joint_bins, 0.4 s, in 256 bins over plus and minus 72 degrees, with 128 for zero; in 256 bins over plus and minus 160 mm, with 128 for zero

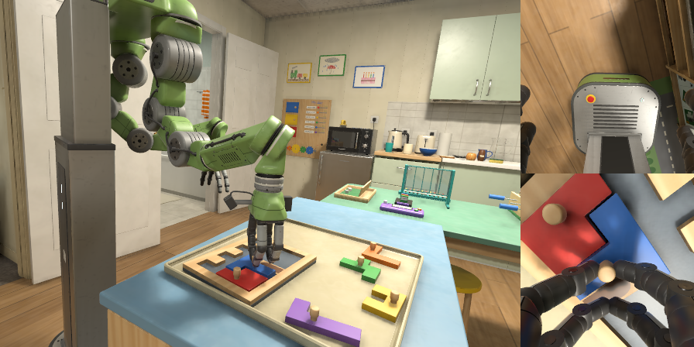R joints 86 -22 70 59 129 136 -21, 111 -584 51, 0 0 -100, 43 90 0, 9, tips 18 -13 146, 18 12 146, -18 7 146, -18 -4 146. L joints -26 -32 68 74 126 141 -119, 384 51 47, 0 0 -100, 0 -100 0, 126, tips 18 74 147, 18 -74 147, -18 -74 147, -18 74 147. Torso joints 665. Base. Camera -288 -1004 331, 65 74 -17, 75 -65 7

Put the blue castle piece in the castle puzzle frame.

128 129 126 128 129 126 129 0 128 119 132 128 140 133 128 139 133 128 117 134 128 128 128 128 128 128 128 255 128 128 128 128 128 128 128 128 128 128 128 128 128 128 128 128
